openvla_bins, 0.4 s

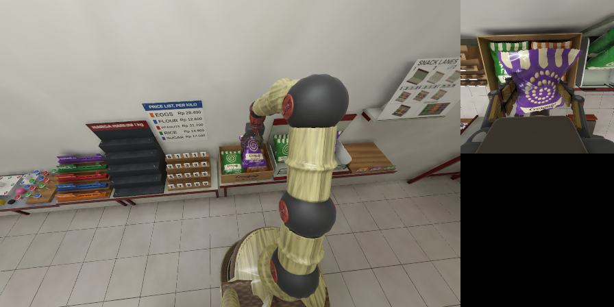R 124 -39 921, -2 59 81, 99 -8 9, 83. Base. Head -6 53. Camera 1789, 0 -60 -80

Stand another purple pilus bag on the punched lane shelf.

204 127 113 161 126 134 158 128 128 128 128 128
